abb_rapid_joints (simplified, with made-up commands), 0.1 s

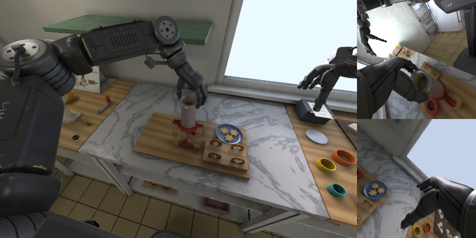R joints 142 57 -122 113 90 -69 53, 508 -240 1139, 0 0 -100, 100 0 0, 81, tips 13 -10 103, 18 89 104, 3 90 105, -11 90 102, -24 88 86. L joints 107 36 -97 86 136 -75 -62, 494 75 1072, 0 -1 -100, 32 95 -1, 59, tips 13 -4 104, 20 -75 105, 5 -75 105, -8 -34 48, -18 -34 43. Torso joints 687. Base. Head 14 46. Camera 132 19 1359, 68 17 -72, 25 -97 0
T_ROB_R: MoveAbsJ [142.2,56.8,-121.8,112.6,90.5,-69.4,53.5], v10, fine, tool0;
T_ROB_R: g_MoveTo 80.6;
T_ROB_R: Set_thumb [12.5,-10.3,103.3];
T_ROB_R: Set_index [17.7,89.0,104.3];
T_ROB_R: Set_middle [3.3,89.6,105.3];
T_ROB_R: Set_ring [-10.5,89.9,102.2];
T_ROB_R: Set_little [-23.7,87.8,85.8];
T_ROB_L: MoveAbsJ [107.2,36.1,-97.1,86.2,135.9,-75.0,-62.5], v10, fine, tool0;
T_ROB_L: g_MoveTo 58.5;
T_ROB_L: Set_thumb [13.2,-3.7,104.5];
T_ROB_L: Set_index [20.5,-74.6,105.2];
T_ROB_L: Set_middle [4.5,-75.1,105.0];
T_ROB_L: Set_ring [-7.6,-34.0,48.0];
T_ROB_L: Set_little [-18.4,-34.1,43.2];
Set_torso [687.2];
Set_base [0.0,0.0,0.0];
Set_head [14.4,45.6];

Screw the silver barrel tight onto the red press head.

T_ROB_L: MoveAbsJ [107.6,36.0,-96.7,86.2,136.2,-75.5,-62.1], v20, fine, tool0;
T_ROB_L: g_MoveTo 60.8;
T_ROB_L: Set_thumb [13.2,-2.7,104.5];
T_ROB_L: Set_index [20.4,-75.9,105.2];
T_ROB_L: Set_middle [4.5,-76.4,105.0];
T_ROB_L: Set_ring [-7.2,-34.5,47.6];
T_ROB_L: Set_little [-18.2,-33.8,43.1];
Set_base [0.1,0.0,0.0];
